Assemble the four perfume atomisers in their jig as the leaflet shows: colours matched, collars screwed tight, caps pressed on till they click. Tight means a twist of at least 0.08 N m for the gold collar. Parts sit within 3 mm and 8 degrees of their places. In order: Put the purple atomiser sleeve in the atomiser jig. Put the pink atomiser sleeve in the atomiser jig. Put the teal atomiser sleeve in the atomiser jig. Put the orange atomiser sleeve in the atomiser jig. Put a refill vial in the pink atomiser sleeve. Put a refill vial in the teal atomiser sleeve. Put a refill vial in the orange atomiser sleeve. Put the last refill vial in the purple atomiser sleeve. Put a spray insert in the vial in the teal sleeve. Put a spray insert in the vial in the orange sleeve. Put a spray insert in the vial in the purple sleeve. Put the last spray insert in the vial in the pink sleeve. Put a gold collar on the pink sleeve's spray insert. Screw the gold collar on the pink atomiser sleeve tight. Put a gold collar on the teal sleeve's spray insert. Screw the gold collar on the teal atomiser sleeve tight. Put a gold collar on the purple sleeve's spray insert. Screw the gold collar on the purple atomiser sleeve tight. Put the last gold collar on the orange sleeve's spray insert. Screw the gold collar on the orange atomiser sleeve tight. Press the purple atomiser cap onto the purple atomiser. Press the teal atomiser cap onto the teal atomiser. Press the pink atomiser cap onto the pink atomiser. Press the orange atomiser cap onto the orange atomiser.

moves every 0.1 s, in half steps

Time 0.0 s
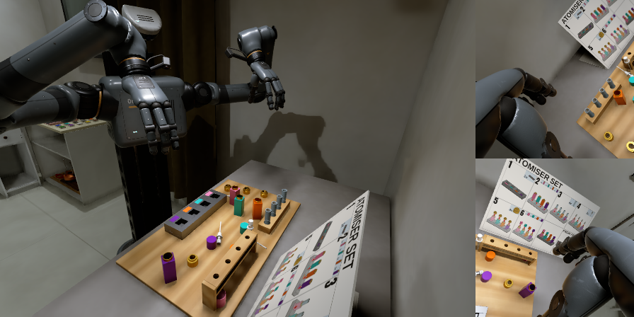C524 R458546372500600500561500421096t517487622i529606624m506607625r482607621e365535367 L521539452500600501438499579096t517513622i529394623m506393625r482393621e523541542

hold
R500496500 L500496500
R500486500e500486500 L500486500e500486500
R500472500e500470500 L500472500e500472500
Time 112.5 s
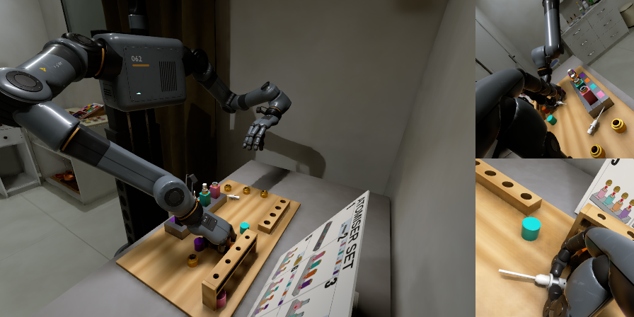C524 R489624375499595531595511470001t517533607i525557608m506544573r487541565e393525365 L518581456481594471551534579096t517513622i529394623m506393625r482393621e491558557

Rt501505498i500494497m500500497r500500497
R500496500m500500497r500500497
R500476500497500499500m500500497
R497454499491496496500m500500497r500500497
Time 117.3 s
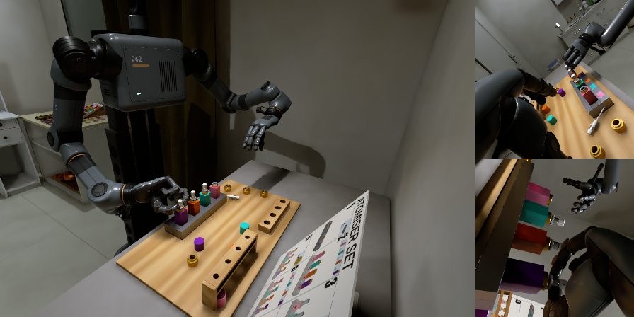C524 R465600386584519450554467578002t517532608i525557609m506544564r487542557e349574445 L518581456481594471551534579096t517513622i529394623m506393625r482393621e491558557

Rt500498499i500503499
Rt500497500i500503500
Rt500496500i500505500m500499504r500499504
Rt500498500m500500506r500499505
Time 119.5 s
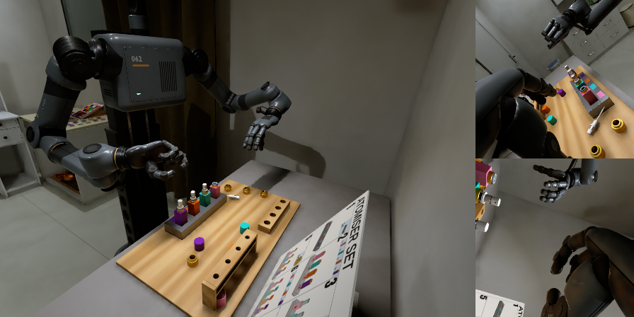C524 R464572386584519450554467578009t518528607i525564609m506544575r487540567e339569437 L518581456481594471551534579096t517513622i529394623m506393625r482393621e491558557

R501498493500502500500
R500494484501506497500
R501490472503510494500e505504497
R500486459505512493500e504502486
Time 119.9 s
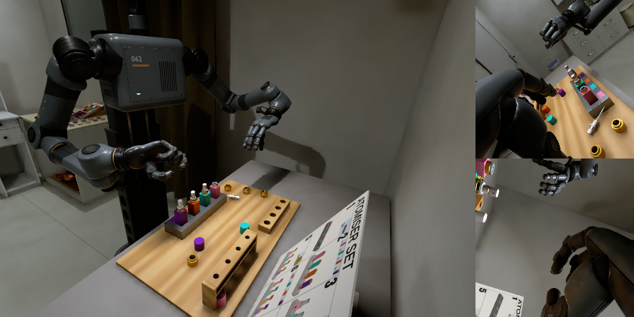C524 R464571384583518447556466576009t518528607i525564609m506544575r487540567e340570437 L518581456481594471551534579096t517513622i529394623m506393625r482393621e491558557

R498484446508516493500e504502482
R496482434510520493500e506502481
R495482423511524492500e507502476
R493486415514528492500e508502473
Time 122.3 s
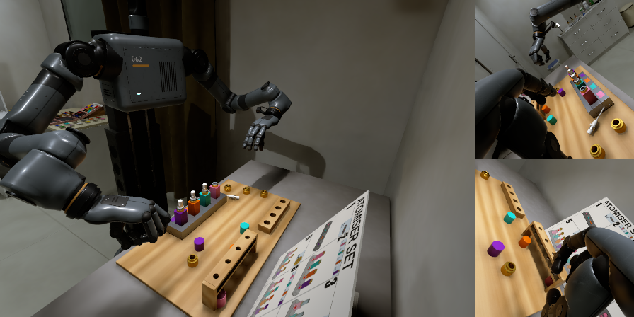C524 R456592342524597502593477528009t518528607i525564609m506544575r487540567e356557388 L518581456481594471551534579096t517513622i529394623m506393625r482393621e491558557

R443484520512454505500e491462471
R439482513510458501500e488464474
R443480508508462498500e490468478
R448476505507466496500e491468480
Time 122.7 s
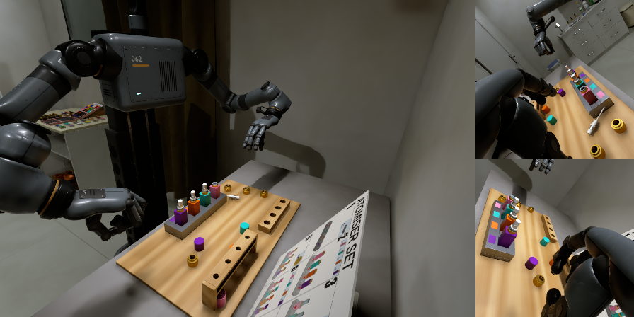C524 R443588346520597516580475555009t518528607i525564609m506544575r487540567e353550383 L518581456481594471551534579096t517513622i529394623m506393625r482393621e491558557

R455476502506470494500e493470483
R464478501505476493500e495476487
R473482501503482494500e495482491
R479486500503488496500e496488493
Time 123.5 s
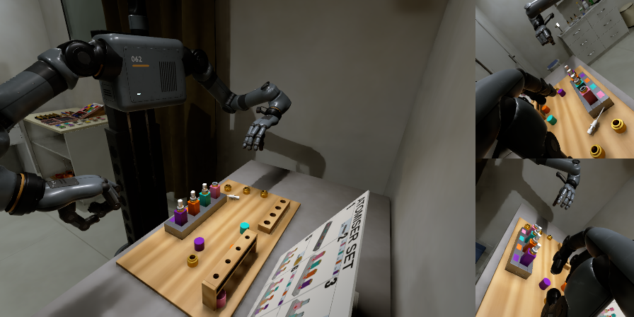C524 R434581347521594525564467570009t518528607i525564609m506544575r487540567e351543379 L518581456481594471551534579096t517513622i529394623m506393625r482393621e491558557

hold
hold
Lm500505500r500501500
Lm500529496r502518501
Lm500553478r504548490
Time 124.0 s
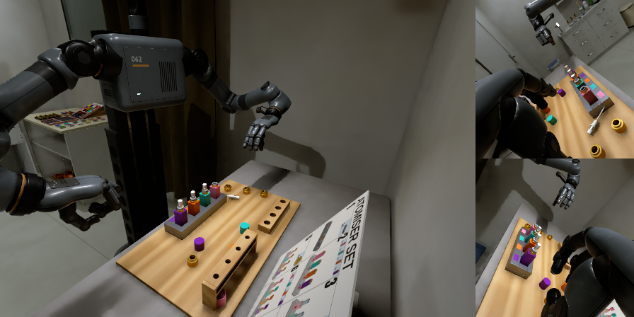C524 R434581347521594525564467570009t518528607i525564609m506544575r487540567e351543379 L518581456481594471551534579093t517513622i529394623m506413623r483405622e491558557

Li500501500m500552461r505562462
Lm500531457r503545450
Lm500511472r501518461
hold
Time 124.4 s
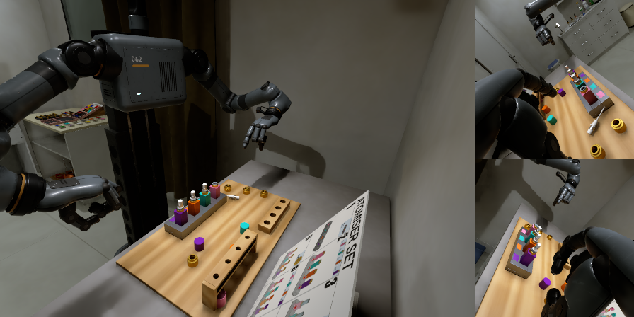C524 R434581347521594525564467570009t518528607i525564609m506544575r487540567e351543379 L518581456481594471551534579071t517513622i529395624m506456577r487460572e491558557

Lr500501494
L499502498500498500500t500498501i499506502r500499496
L494512489505492502500t500493502i499513502r500499497
L485526476513482507500t500489502i499516499
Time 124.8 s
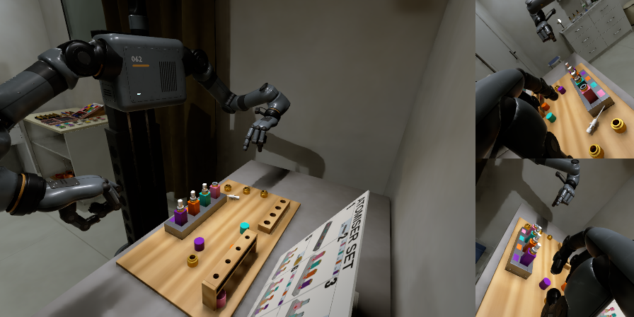C524 R434581347521594525564467570009t518528607i525564609m506544575r487540567e351543379 L517583454481595473547532582062t517509623i528405626m506456575r487460567e491559557

L477546458522468511500t500489501i499511497
L470568446530458513500t500489498i500509490
L465584435535452515500t500490493i499511485
L463592431536448517500t500489487i499511488
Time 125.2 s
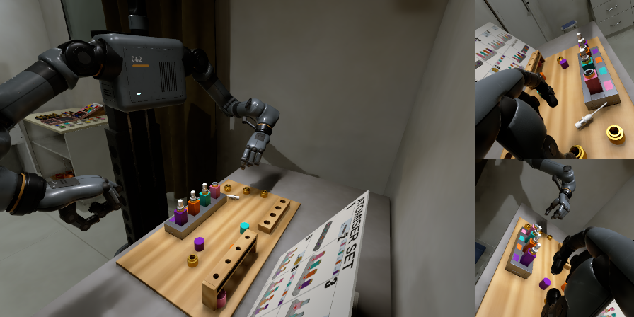C524 R434581347521594525564467570009t518528607i525564609m506544575r487540567e351543379 L510599443476597490515514598038t517493620i527422612m506456575r487460567e491562552

L465588435534448516500t500489486i499510494e478542439
L467582439532452512500t500490490i499510498e473544433
L474564453525464509500t500489496i500505500
L483544468516476505500t500490499i500505500
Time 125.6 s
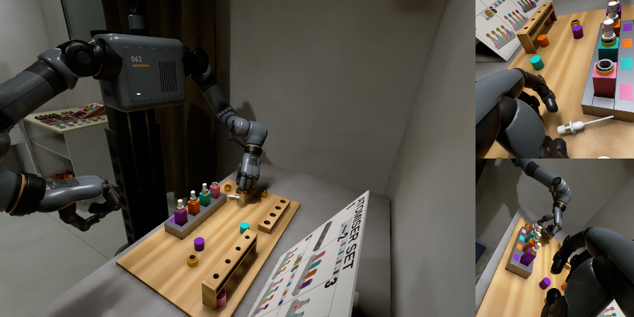C524 R434582347521594525564467570009t518528607i525564609m506544575r487540567e351543379 L503614431469595503484492598020t517480608i526431609m506456575r487460567e487570539

L491522484508486502500t500497500i500501500m500500499
Lt500497498i499506497m500500498r500500498
L498502501t500501500i500502500m500500499r500500499
Lt500497500
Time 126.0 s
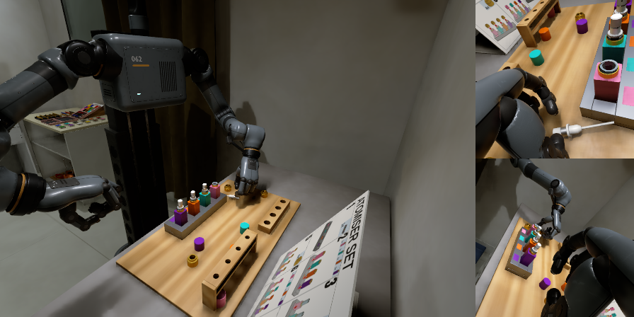C524 R434581347521594525564467570009t518528607i525564609m506544575r487540567e351543379 L502616430468595504480489597014t517476607i526435608m506456574r487460566e485572536

Li500499501m500500501r500500501
Lt501494498i500506498m500500499r500500499
L500506500t500498500i500501500m500500501r500500501
L501518502i500499500
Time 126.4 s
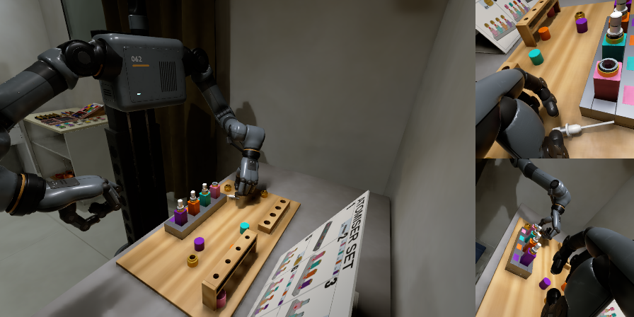C524 R434581347521594525564467570009t518528607i525564609m506544575r487540567e351543379 L502617430468595504480489597008t518472607i525438608m506456574r487460566e485572536

L500530504i500497501r500500501
L501534502
L500528500t500496500i500504501
L500512500t500495500
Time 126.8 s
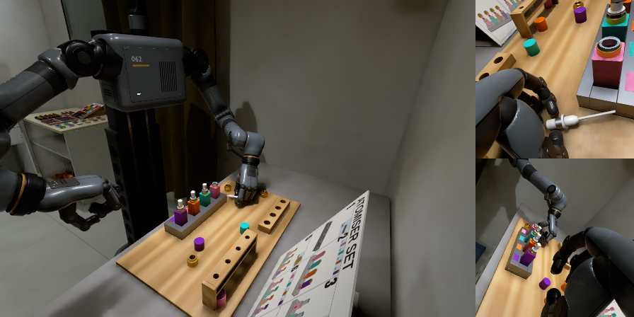C524 R434581347521594525564467570009t518528607i525564609m506544575r487540567e351543379 L502624430468595504480490597008t517471608i525437609m506456575r487460567e484572536

Li500505500
Li500505500
Lt500499500i500505500
Lt500498500i500505500
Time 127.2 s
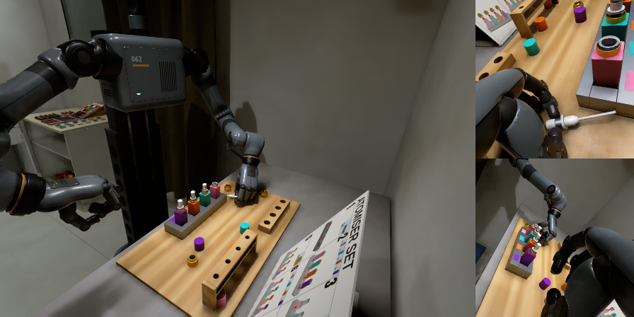C524 R434581347521594525564467570009t518528607i525564609m506544575r487540567e351543379 L502624431468595504480490597002t517468608i525443609m506456575r487460567e484572536

Lt500501499i500501499
Lt500498498i500502498m500500498r500500498
Lt501495497i500504497m500500497r500500497
Lr500500497
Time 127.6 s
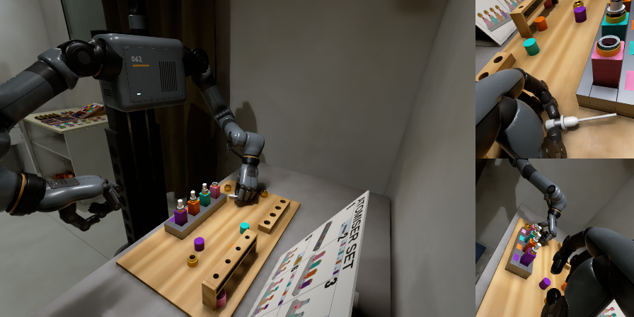C524 R434581347521594525564467570009t518528607i525564609m506544575r487540567e351543379 L502624431468595504480489597001t517468607i525444608m506456573r487460565e484572536

L500500500t501494498i500506498m500500497r500500497
Lm500500497r500500497
L499488498m500500497r500500497
L501466497t501494498m500500497r500500497
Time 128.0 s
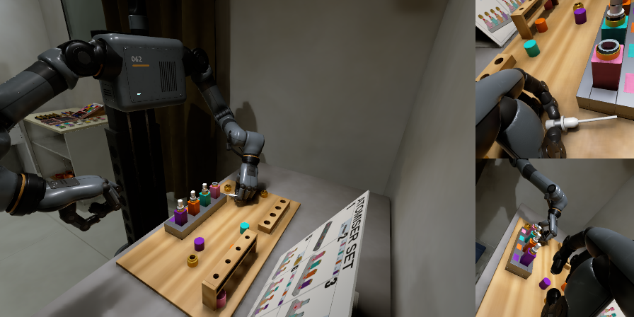C524 R434581347521594525564467570009t518528607i525564609m506544575r487540567e351543379 L502622430468595504480489597001t517467607i525445609m506456569r487460561e484572536

L501440493499500494500m500500497r500500497
L496416484497500486500
L490402478494502472500m500500497r500499498
L479396475488506452500
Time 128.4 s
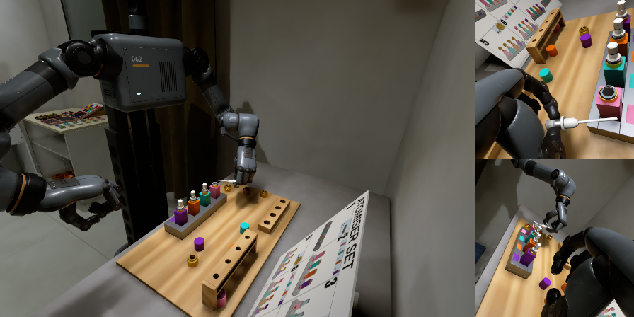C524 R434581347521594525564467570009t518528607i525564609m506544575r487540567e351543379 L502603427484599500480497598000t517467607i525445609m506456566r487459558e486571536

L471406475483506436500
L465424478483506427500m500499498r500499499
L460442481482506421500
L460460485479506420500
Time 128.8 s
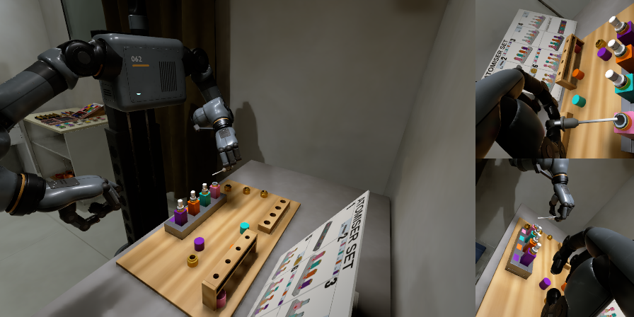C524 R434581347521594525564467570009t518528607i525564609m506544575r487540567e351543379 L496587422538591486489520597001t517467607i525445609m506455564r487458557e483573536

L459472488479508420500
L460482490481508419500
L460490494481506419500e482502517
L460498501482508421500e500496513
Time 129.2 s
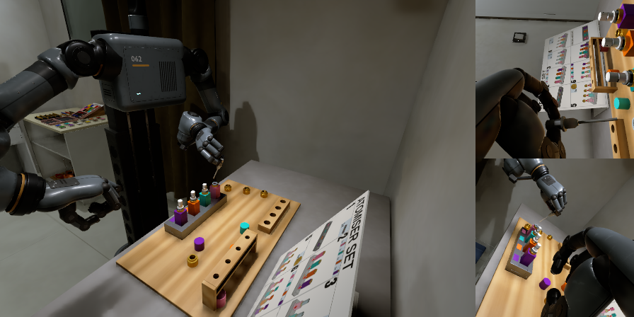C524 R434581347521594525564467570009t518528607i525564609m506544575r487540567e351543379 L489581420581551471510535593001t517467607i525445609m506455564r487458557e477574540

L464506506484508433500e513492511
L475508513489506454500
L485506515495504473500
L493504508498502488500
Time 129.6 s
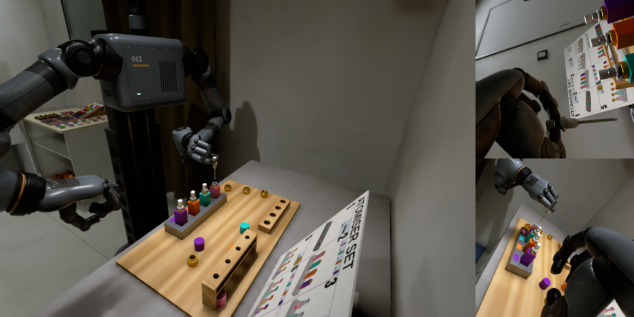C524 R434581347521594525564467570009t518528607i525564609m506544575r487540567e351543379 L485581422591522465525537589001t517467607i525445609m506455564r487458557e480573542

hold
L500502500
hold
hold
L503520501498500501500
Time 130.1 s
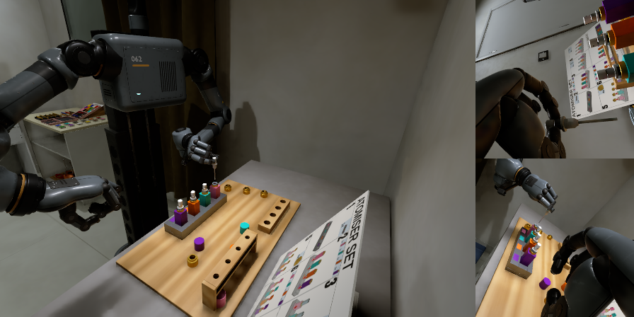C524 R434581347521594525564467570009t518528607i525564609m506544575r487540567e351543379 L485581422591522465525537589001t517467607i525445609m506455564r487458557e480572542

L504540503496500502500
L503554501496500502500
L502562499
L500558500
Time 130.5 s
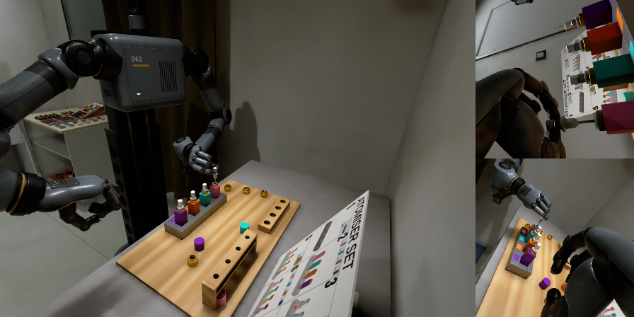C524 R434581347521594525564467570009t518528607i525564609m506544575r487540567e351543379 L486592422591522465525540589001t517467607i525445609m506455564r487458557e480573541

L498548501
L500528500501500502500
hold
L501502502
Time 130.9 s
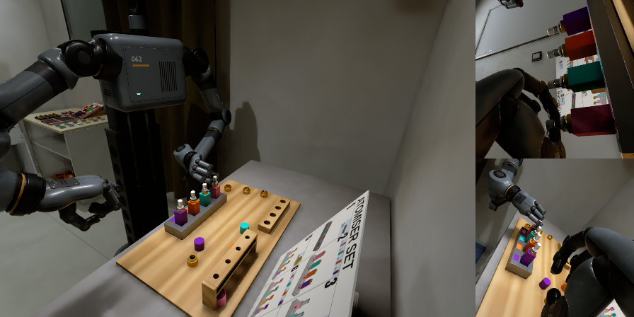C524 R434581347521594525564467570009t518528607i525564609m506544575r487540567e351543379 L485599422591522465524540589001t517467607i525445609m506455564r487458557e480573540

hold
hold
Lt502496499
L500498500t501499499i500502499
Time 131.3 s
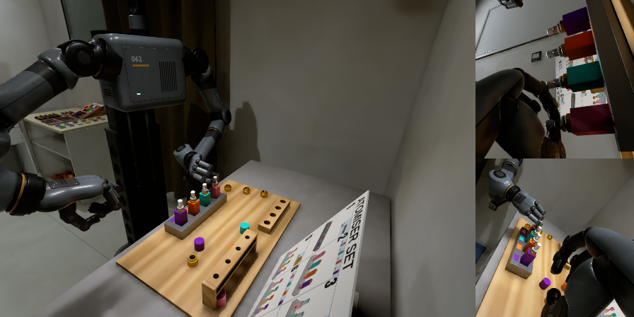C524 R434581347521594525564467570009t518528607i525564609m506544575r487540567e351543379 L485599422591522465524539589001t517467607i525445609m506455564r487458557e480573540

Lt500501500i500499500
Lt500501500i500498500
Lt500501500i500498500
Lt500502500i500498500
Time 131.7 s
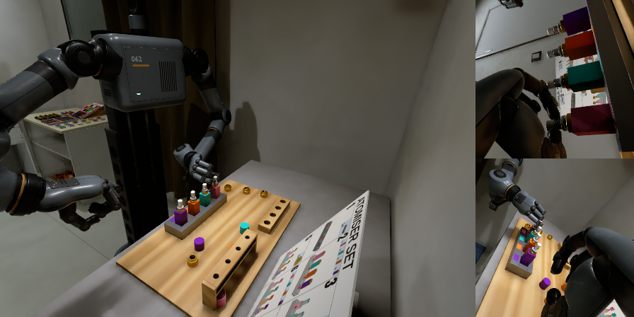C524 R434581347521594525564467570009t518528607i525564609m506544575r487540567e351543379 L485599422591522465524539589004t517469607i525442609m506455564r487458557e480573540

Lt500505500i501493500m500500502r500501502
Lm500501505r500501505
Lt500501500m500502507r500501505
Lm500501507r500501506
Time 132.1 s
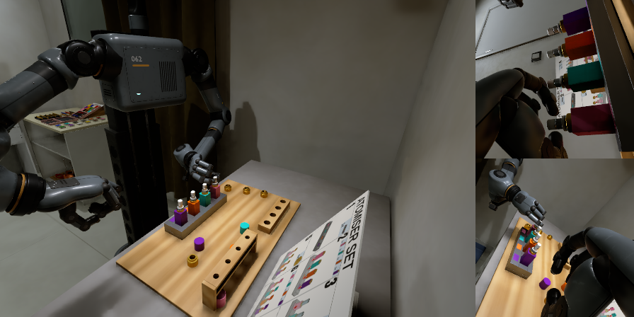C524 R434581347521594525564467570009t518528607i525564609m506544575r487540567e351543379 L485599422591522465524539589010t517473607i525436609m506456567r487459560e480573540

Lt501499500m500500506r500501505
hold
L500498500m500500502r500500502
L500488500m500500501
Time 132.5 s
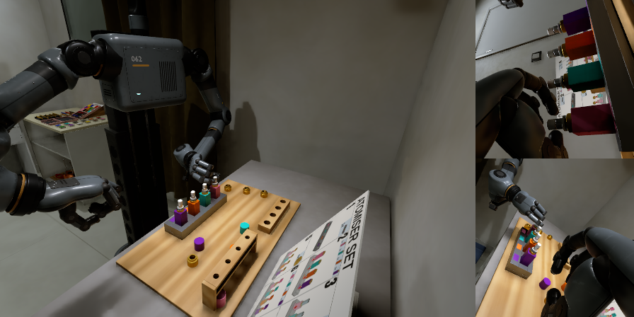C524 R434581347521594525564467570009t518528607i525564609m506544575r487540567e351543379 L485598422591522465524539589009t517472607i526436609m506456574r487460566e480573540

L500476500
L500476500
L500482500
L500488500
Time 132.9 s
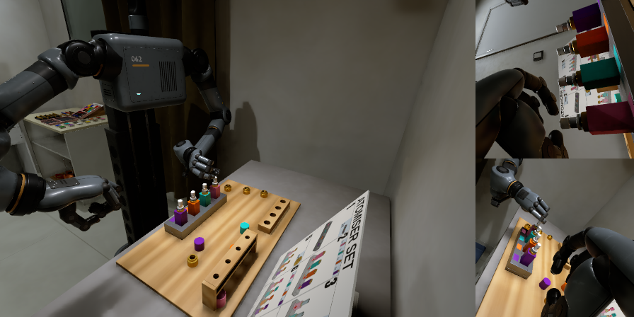C524 R434581347521594525564467570009t518528607i525564609m506544575r487540567e351543379 L485594422591523465524539589009t517472607i526436609m506456575r487460566e480573541

hold
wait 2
Lt500500501i500499502m500500501
Lt499506508i501491510m500499512
Lt499519515i502475516m500490532
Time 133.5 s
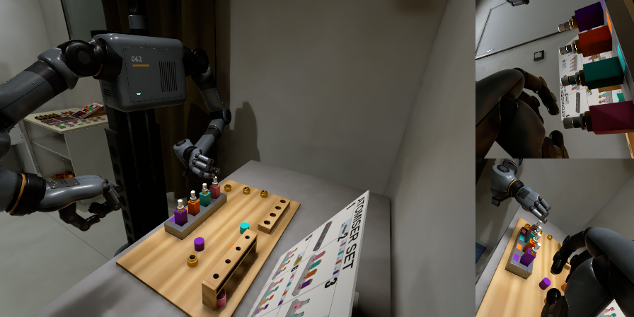C524 R434581347521594525564467570009t518528607i525564609m506544575r487540567e351543379 L485593422591522465524539589012t517473610i526433613m506457578r487460566e480573541

Lt500530514i503467512m500462546
Lt501529507i503471503m500440535
Lt501521500i501486499m500448516
L500500500i501493498m500474501
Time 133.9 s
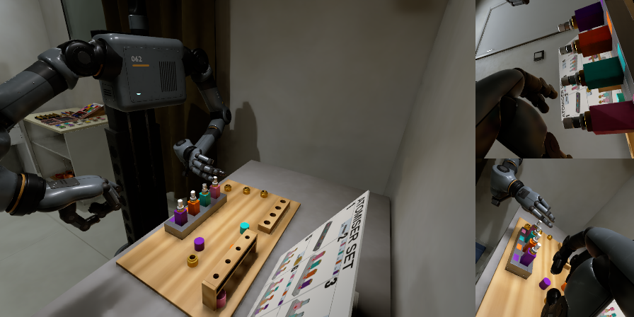C524 R434581347521594525564467570009t518528607i525564609m506544575r487540567e351543379 L485593422591522465524539589090t517506623i529396624m506402625r487460566e480573541

Lt500507498m500490499
hold
Lt500502500
hold
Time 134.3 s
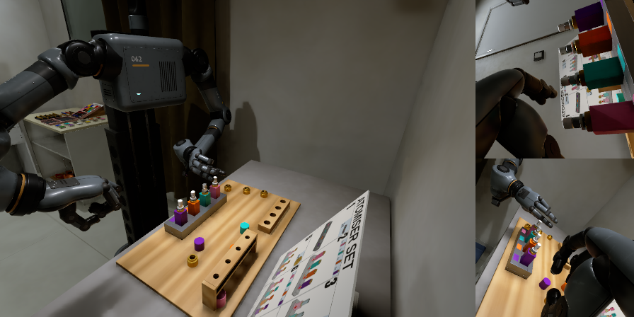C524 R434581347521594525564467570009t518528607i525564609m506544575r487540567e351543379 L486593422591522465524539589096t517513622i529396624m506393624r487460566e480573541

hold
hold
L504496503500494513500t500497501i500502500m500503500
L509494509501488531500t500492501i499507500m500509500
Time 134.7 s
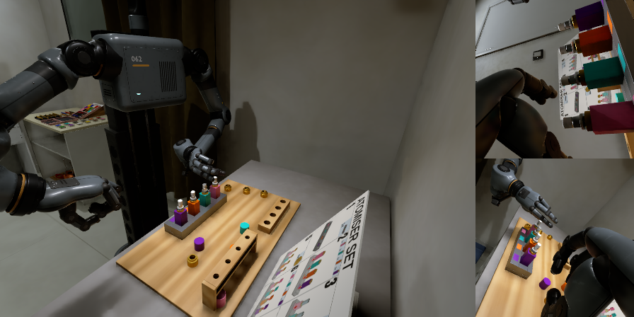C524 R434581347521594525564467570009t518528607i525564609m506544575r487540567e351543379 L486593422591526467521540589096t517512622i529398625m506393624r487460566e479573542

L513500520503480551500t500489501i499510500m500513500e462508518
L517510532504474566500t500489501i499509499m500512500e452508521
L519518540503470576500t500488500i499509499m500512500e446508522
L522524545502468579500t500487500i499511500m500512500e450506521
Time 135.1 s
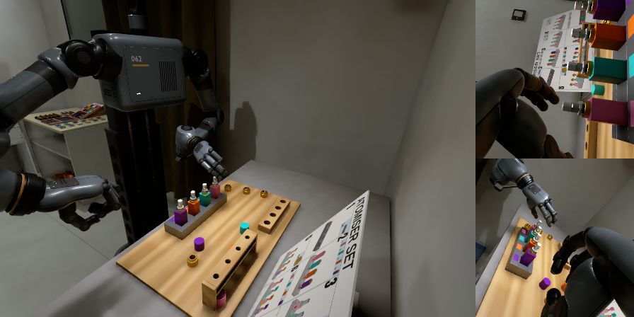C524 R434581347521594525564467570009t518528607i525564609m506544575r487540567e351543379 L489596429573566483485539591073t517499624i527410625m506409624r487460566e469575546

L523530547505468579500t500488500i499512500m500512500
L524534548505470579500t500488500i499512500m500512500
L521538548504470575500t499500500i500501500m500501500
L518540545504474566500t500496500i500501500m500501500r500500499
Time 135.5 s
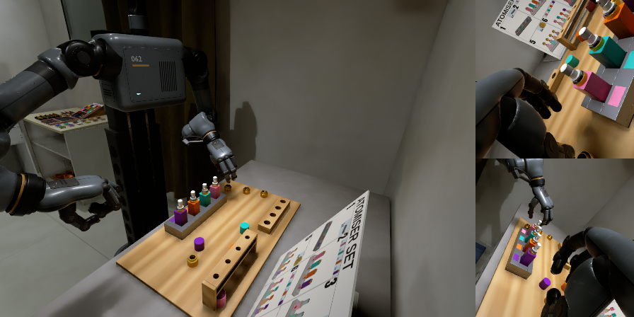C524 R434581347521594525564467570009t518528607i525564609m506544575r487540567e351543379 L492604439532595496451519585047t517486624i526423625m506422624r487460566e461575549

L511536537502480549500t499500500i500503500m500502500r500500501
L505528527501488531500t500496500m500505500
L503516514501494515500t500496500m500505500r500500501e504496507
Lt500499500i500501500m500501500
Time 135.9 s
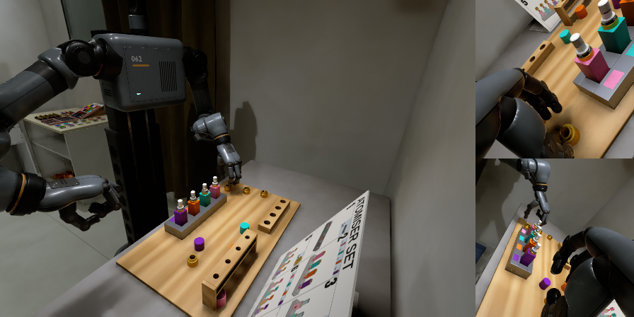C524 R434581347521594525564467570009t518528607i525564609m506544575r487540567e351543379 L493611446499600500438499578043t517484624i526425625m506424624r487460567e460575551

Lt500495500i500503500m500502500r500500499
Lt500498500i500501500m500501500
L500502500t500497500i500501500m500502500
L500514500t500499500i500499500m500501500
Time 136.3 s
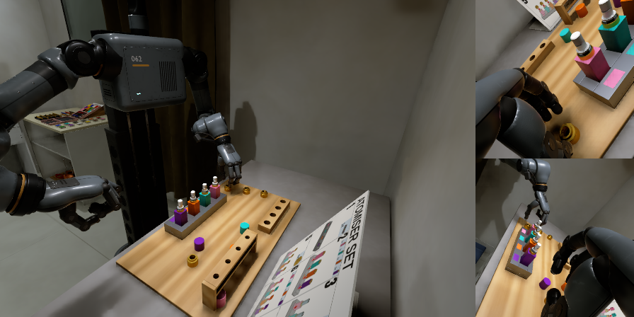C524 R434581347521594525564467570009t518528607i525564609m506544575r487540567e351543379 L493611446499600501438499578037t517481624i526427625m506426624r487460566e460575551

L500528500r500500501
L500536500m500499500
L500534500t500497500i500503500m500502500
L500520500t500495500i500505500m500505500
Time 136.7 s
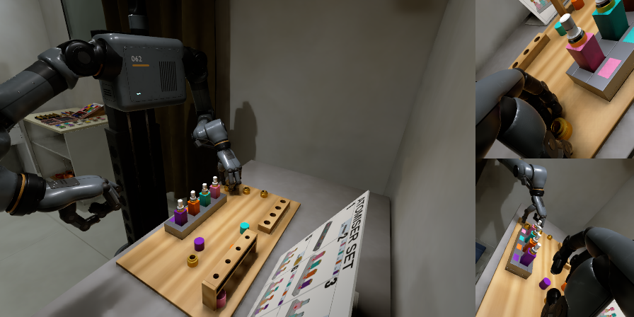C524 R434581347521594525564467570009t518528607i525564609m506544575r487540567e351543379 L493618446499600501437499578036t517479624i526427625m506427624r487460567e459575552

Lt500495500i500505500
Lt500495500i499505500m500505500
Lt500495500i499505500m500505500
Lt500496500i499505500m500505500
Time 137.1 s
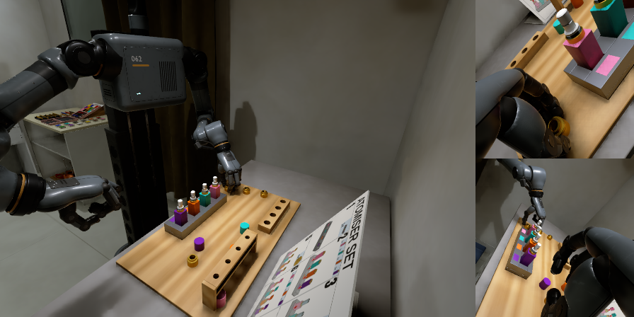C524 R434581347521594525564467570009t518528607i525564609m506544575r487540567e351543379 L493619446499600501437499578023t517473624i525433625m506433624r487460567e459575552

Lt500501500i500501500m500505500
Lt500495498i500503499m500502499r500500499
Lt501483495i499508497m500506497r500500497
Lt503473491i499512496m500509495
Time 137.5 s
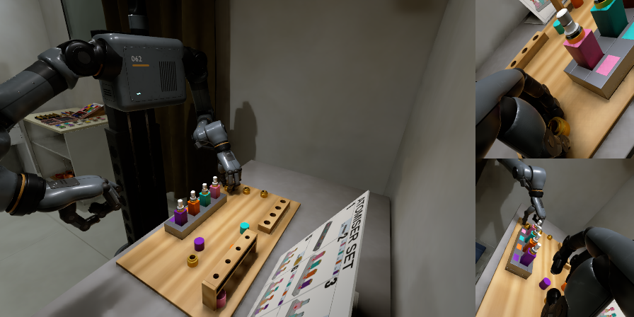C524 R434581347521594525564467570009t518528607i525564609m506544575r487540567e351543379 L493619446499600501437499578020t517472623i525435625m506436624r487460566e459575552

Lt502479494i499510497m500508497r500500497
Lr500500497
Li499510497m500509497r500500497
Lt503479493i499511497r500500497
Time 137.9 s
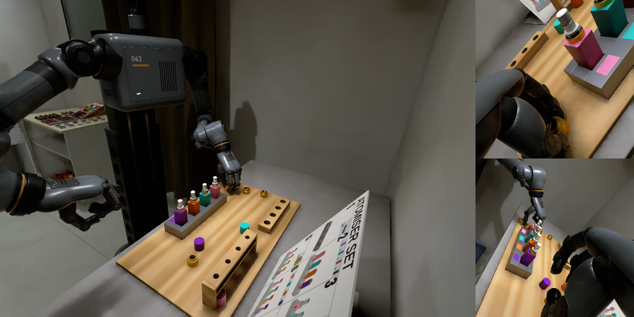C524 R434581347521594525564467570009t518528607i525564609m506544575r487540567e351543379 L493619446499600501437499578019t516471623i525435624m506435624r487460562e459575552

L500498500m500510496r500500497
L499484498
L497466495500496500500t503478493r500499497
L490448482500488500500i499512496m500511495
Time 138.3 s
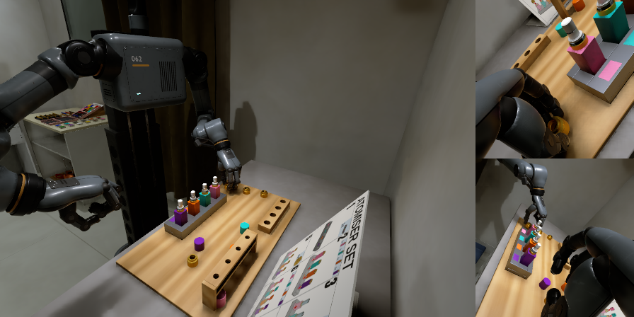C524 R434581347521594525564467570009t518528607i525564609m506544575r487540567e351543379 L493615445499600501437499577019t517471623i525435625m506435624r487459559e459575551

L486436469499480498500t503477492i499513496
L480426454499470498500t503476491m500512495r500499499
L476420447500464500500t503474490i499514495e492526402
L473420442500462500500m500512495r500499499e524518394
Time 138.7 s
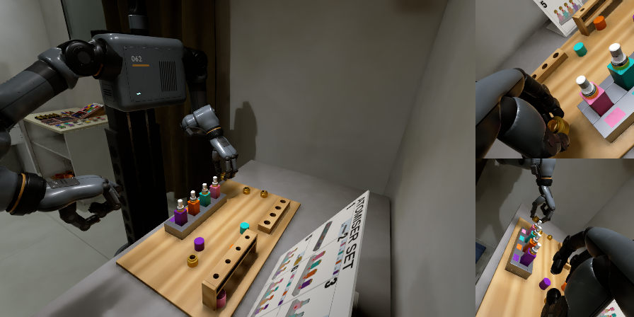C524 R434581347521594525564467570009t518528607i525564609m506544575r487540567e351543379 L489600436499600500422500562018t517470623i525435625m506435624r487458557e455580536

L475428441500462500500e545506391
L479446448502466499500e528498401
L481464456502472499500e501496418
L486490469500480500500e491498450
